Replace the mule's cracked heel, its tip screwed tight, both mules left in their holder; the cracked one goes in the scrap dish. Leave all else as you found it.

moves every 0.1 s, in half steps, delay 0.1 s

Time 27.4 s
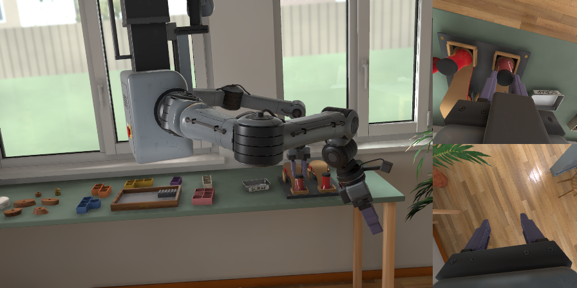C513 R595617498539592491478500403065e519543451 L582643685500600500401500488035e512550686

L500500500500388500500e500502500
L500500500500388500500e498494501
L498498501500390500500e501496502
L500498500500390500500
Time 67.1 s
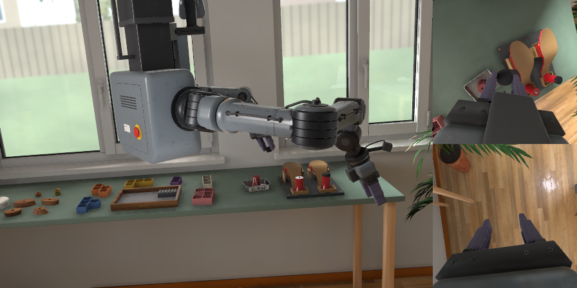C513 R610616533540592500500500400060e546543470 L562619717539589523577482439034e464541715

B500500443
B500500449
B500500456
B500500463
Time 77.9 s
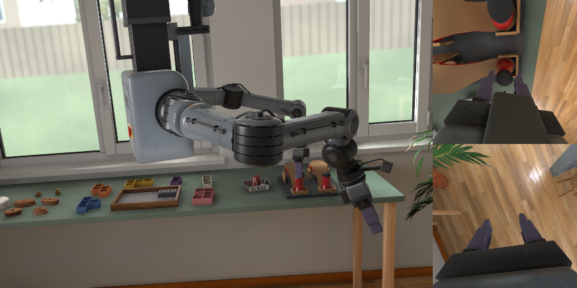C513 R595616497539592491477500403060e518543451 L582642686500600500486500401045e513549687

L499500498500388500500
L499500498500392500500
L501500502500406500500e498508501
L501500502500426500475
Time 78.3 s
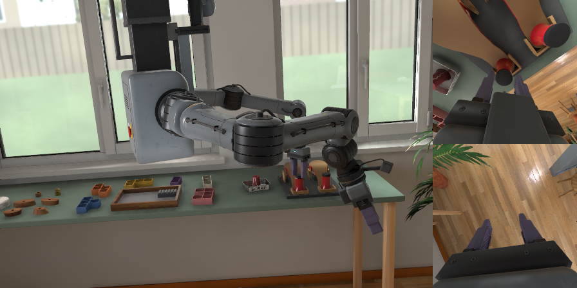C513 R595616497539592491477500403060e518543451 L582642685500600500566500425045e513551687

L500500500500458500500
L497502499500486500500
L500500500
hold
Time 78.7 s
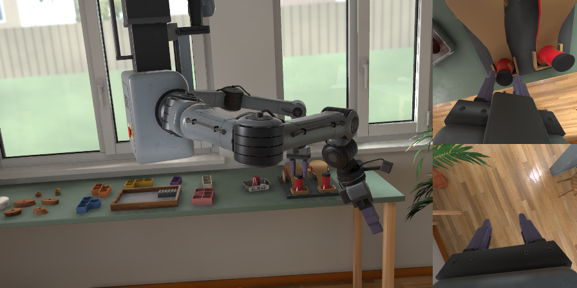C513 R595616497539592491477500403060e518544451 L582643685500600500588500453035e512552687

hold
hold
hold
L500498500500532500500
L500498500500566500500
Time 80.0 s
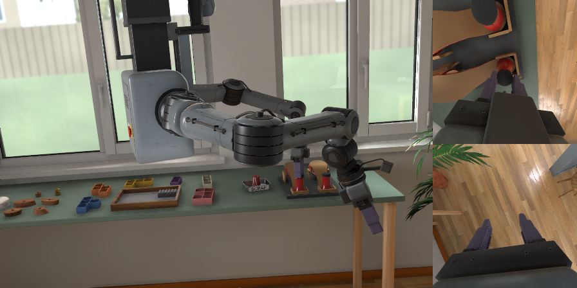C513 R595616497539592491477500403060e518543451 L582643685500600500448500414035e514544686

L500500500500612500500
L500500500500612500500e502494499
L500500500500612500500
L500500500500612500500e502496499
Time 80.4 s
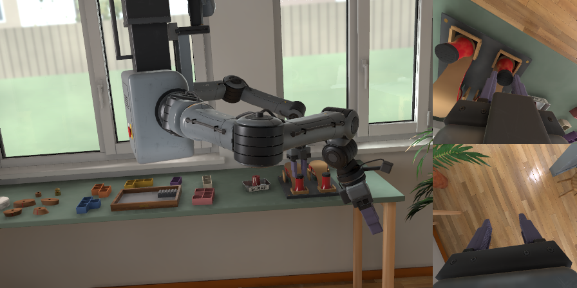C513 R595617497539592491477500403060e518543451 L582643685500600500401500484035e514541686

L500500500500610500500e498504501
L500500500500610500500e501504502
L500500500500612500500e500500500
L500500500500614500500e497498499
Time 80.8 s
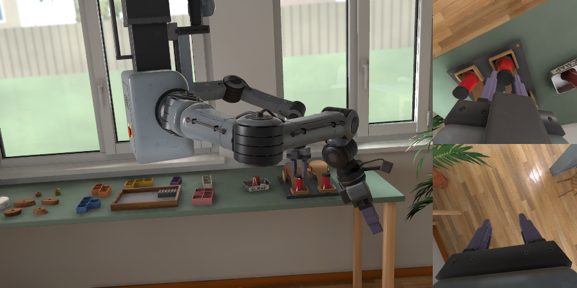C513 R595617497539592491477500403060e518543451 L582643685500600500424500565035e514541686

L500500500500612500500e500500500
L500500500500612500500e498504501
L501500502500612500500e500502500
L501500502500610500500e497500499
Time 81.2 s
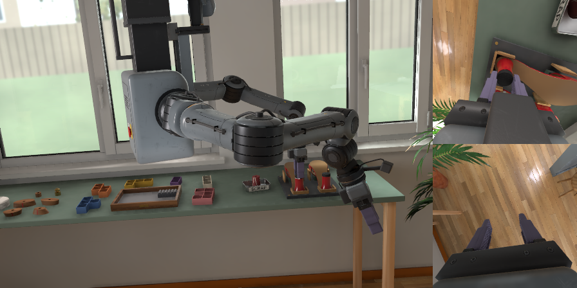C513 R595616497539592491477500403060e518543451 L582643685500600500501500600035e514541686

L500500500500612500500e500500500
L500500500500610500500e502496499
L500500500500594500500e500502500
L500500500500574500511
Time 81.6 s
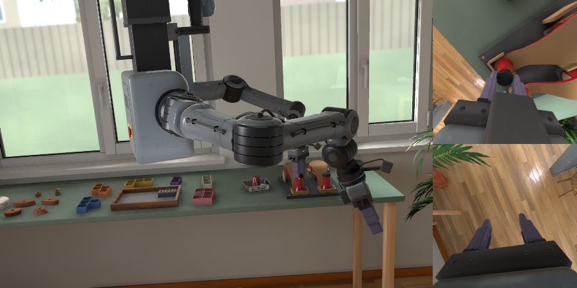C513 R595616497539592491477500403060e518543451 L582643685500600500574500567035e514541686

L500500500500542500500
L500500500500514500500
hold
hold
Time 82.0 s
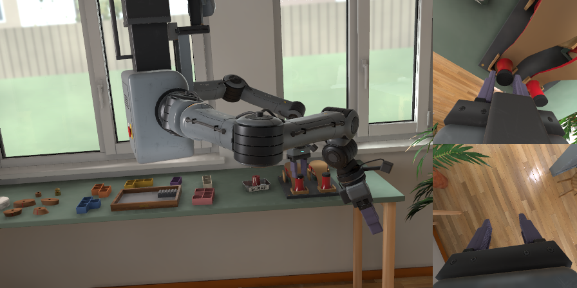C513 R595616497539592491477500403060e518543451 L582643685500600500590500544046e514540686

hold
L500500500500494500500
L500500500500468500500
L500500500500438500500
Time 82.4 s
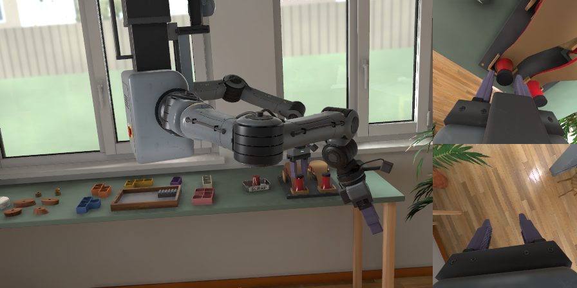C513 R595616497539592491477500403060e518543451 L582643685500600500587500549046e514540686

L500500500500414500500
L501500502500396500500
L501500502500390500500
L500500500500388500500
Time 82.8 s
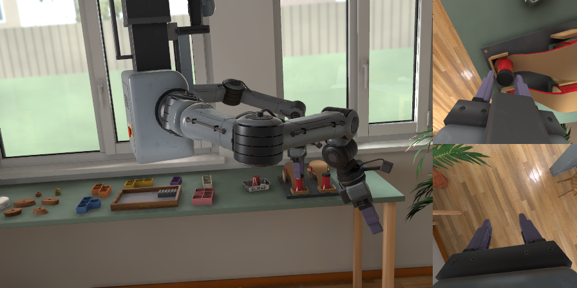C513 R595616497539592491477500403060e518543451 L582643686500600500535500594046e514544687

L500500500500388500500
L500500500500390500500
L500500500500390500500e498508501
L498500501501388502500e499498496
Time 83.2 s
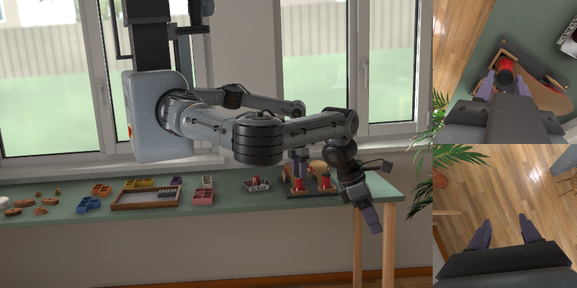C513 R595616497539592491477500403060e518543451 L582643686500600500442500582046e513549687

L500500500500388500500e500496500
L500500500500388500500
L500500500500388500500e502500499
L499500498500390500500e504494501
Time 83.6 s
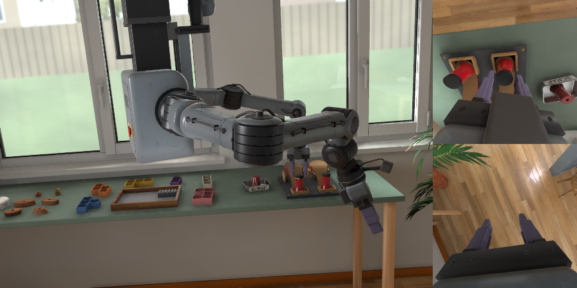C513 R595617497539592491477500403060e518543451 L582643686500600500400500508046e513549687

L500498500500388500500
L500500500500388500500e504502499
L500502500500388500500e501496497
L502500499500388500500e503498497
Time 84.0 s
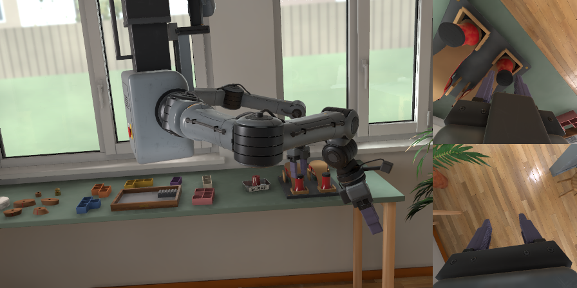C513 R595616497539592491477500403060e518543451 L582643685500600500422500438046e513549687

L498500501500388500500e501500502
L500500500500390500500e497500499
L500500500500390500500e499498498
L499500498500388500500e498500501
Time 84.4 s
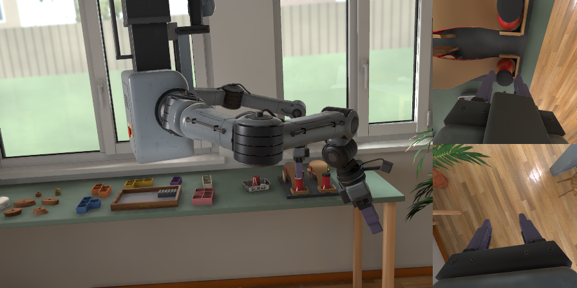C513 R595616497539592491477500403060e518543451 L582643686500600500497500400046e513549687

L500500500500388500500e502502499
L501500502500392500500
L500500500500406500500
L500500500500424500475
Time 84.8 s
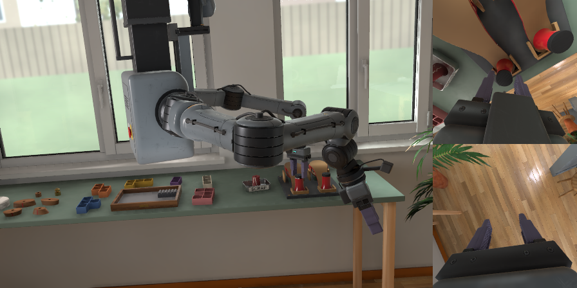C513 R595616497539592491477500403060e518544451 L582643685500600500572500431046e513550687

L500500500500458500500
L500500500500488500500
L500500500
hold
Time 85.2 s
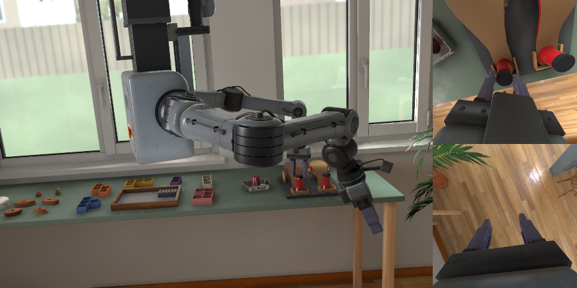C513 R595616497539592491477500403060e518544451 L582643686500600500588500452036e513552687

hold
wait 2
L500500500500530500500
L500500500500564500500
L500500500500588500500e503480501
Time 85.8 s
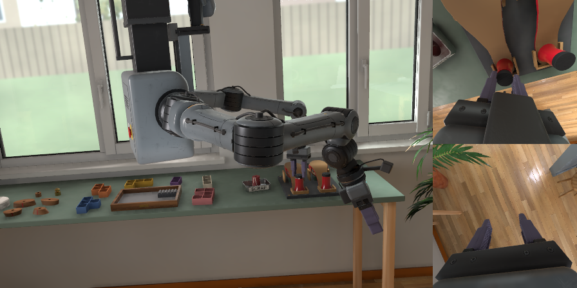C513 R595616497539592491477500403060e518544451 L582643686500600500579500438035e513551687

L500500500500604500500
L500500500500612500500
L500500500500612500500
L500500500500612500500e506476498
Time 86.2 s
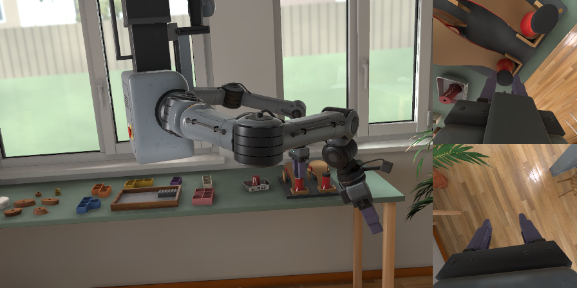C513 R595616497539592491477500403060e518544451 L582643686500600500510500401035e513547687

L499500498498612501500
L499500498500610500500
L500500500500612500500
L500500500500612500500
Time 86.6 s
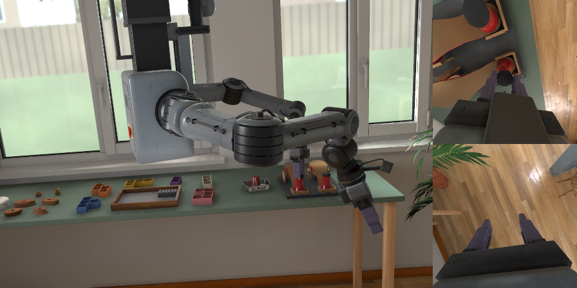C513 R595616497539592491477500403060e518543451 L582643685500600500439500421035e514543687

L500500500500610500500e501494497
L500500500500610500500e500504500
L500500500500612500500e500502500
L500500500500612500500e500502500
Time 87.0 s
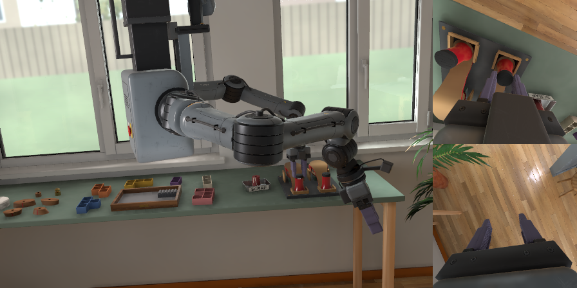C513 R595616497539592491477500403060e518543451 L582643685500600500400500495035e514541686

L500500500500612500500e502500499
L501500502500612500500e501500497
L503500501502612499500e501502497
L502500499502612499500
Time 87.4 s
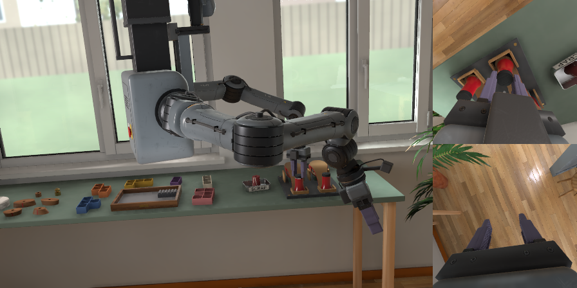C513 R595616497539592491477500403060e518543451 L582643685500600499431500573035e514541686

L500500500500612500500e502498499
L500500500500612500500e501506502
L500500500500612500500e500502500
L500500500500612500500e502502499
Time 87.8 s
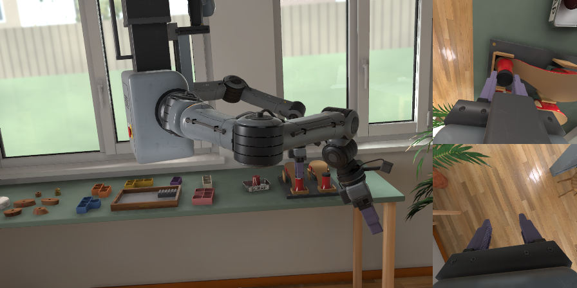C513 R595616497539592491477500403060e518544451 L582643685500600499522501598035e514541686

L500500500502608499500e500502500
L500500500502594499500
L501500502500576500510e502498499
L500500500500542500500
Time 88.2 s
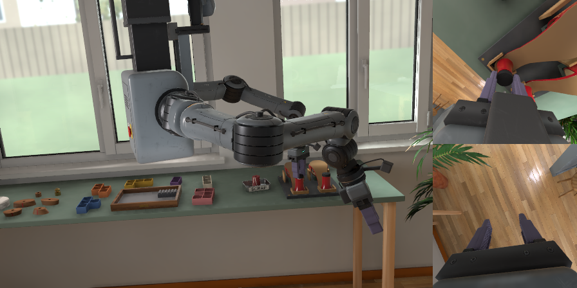C513 R595616497539592491477500403060e518543451 L582643685500600500584500555035e515541686

L500500500500512500500
hold
L500500500500496500500
L500500500500470500500
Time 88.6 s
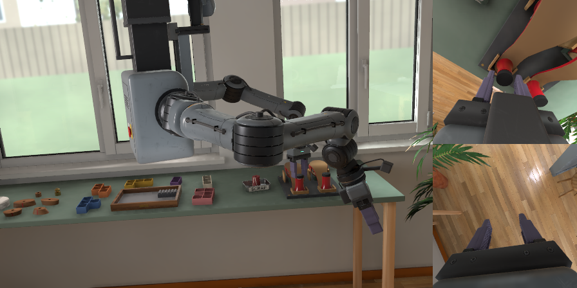C513 R595616497539592491477500403060e518543451 L582643685500600500589500545045e514541686

L500500500500438500500
L498500501500412500500
L500500500500396500500
L501502502500390500500
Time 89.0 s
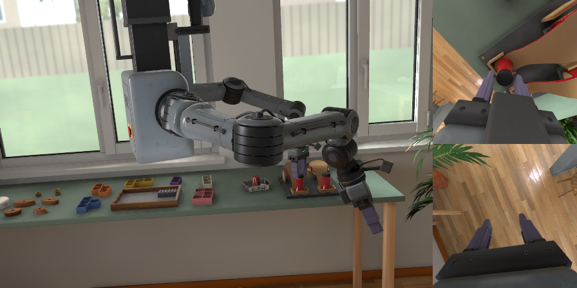C513 R595616497539592491477500403060e518543451 L582643685500600500563500578045e514543686

L500500500500388500500
L500500500500388500500
L500500500501388502500e501512496
L500500500501390502500
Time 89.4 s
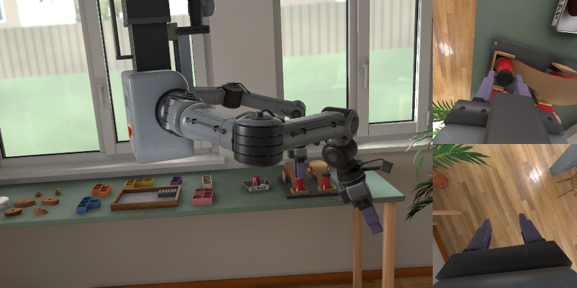C513 R595616497539592491477500403060e518544451 L582643686500600499471501596045e513549687

L500500500500390500500e498502501
L500500500500388500500e500496500
L500500500502388499500e503498501
L499502498500388500500e503502501
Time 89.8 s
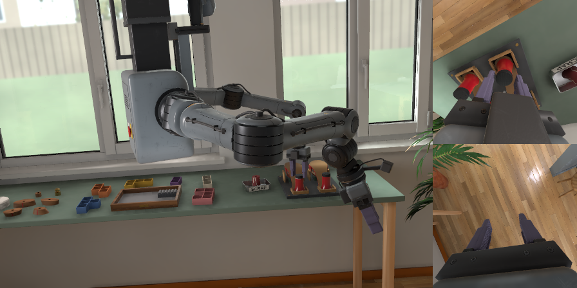C513 R595616497539592491477500403060e518543451 L582643686500600500413500549045e513549687

L500500500500388500500e499500498
L500500500500388500500e500500500
L499500498500390500500
L500500500500390500500e500500500
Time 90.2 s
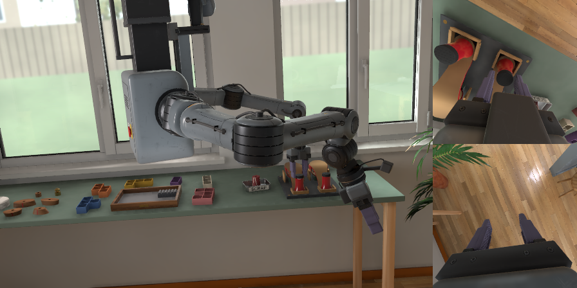C513 R595616497539592491477500403060e518543451 L582643685500600500406500466045e513549687

L501500502500388500500e504494499
L500498500500388500500
L499500498500388500500e500500500
L500500500500388500500e499494498
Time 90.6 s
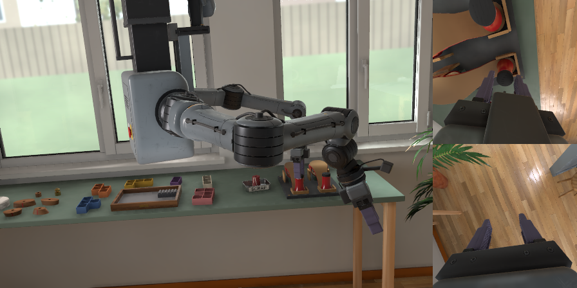C513 R595616497539592491477500403060e518544451 L582643685500600500475500403045e513550687

L502498499500388500500e501498497
L498502501500388500500e503502501
L498500501500392500500
L500500500500406500500
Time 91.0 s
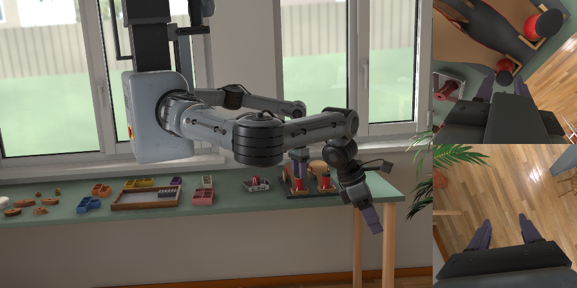C513 R595616497539592491477500403060e518544451 L582643685500600500558500418045e513550687

L500500500500426500475
L500500500500458500500
hold
hold
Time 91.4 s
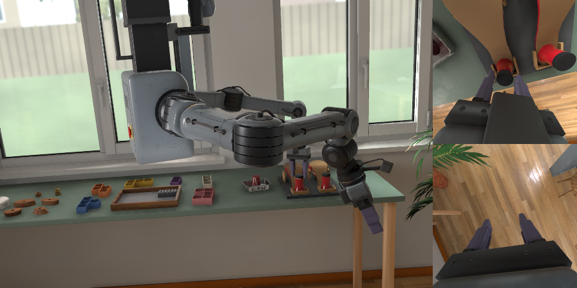C513 R595616497539592491477500403060e518544451 L582643685500600500588500452039e513552687

hold
hold
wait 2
L500500500500530500500
L500500500500564500500
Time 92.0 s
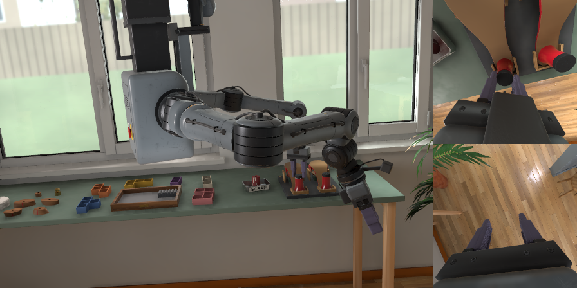C513 R595616497539592491477500403060e518544451 L582643685500600500588500452035e513552687

L500500500500588500500e504482501
L500500500500604500500
L500500500500610500500
L500500500500612500500
